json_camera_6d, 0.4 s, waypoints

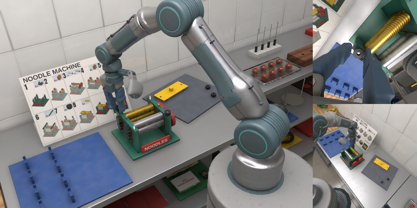R -143 18 1354, 13 84 53, 83 20 -52, 34. Base. Camera 928, -5 -82 -57
{"arm": {"position": [-0.143, 0.018, 1.354], "rotation": [0.538, -0.504, 0.676, 0.833, 0.199, -0.516], "gripper": 0.034}, "base": [0.000, 0.000, 0.000]}

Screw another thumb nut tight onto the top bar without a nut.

{"arm": {"position": [-0.142, 0.010, 1.365], "rotation": [-0.295, -0.534, 0.792, 0.945, -0.286, 0.159], "gripper": 0.034}, "base": [0.000, 0.000, 0.000]}
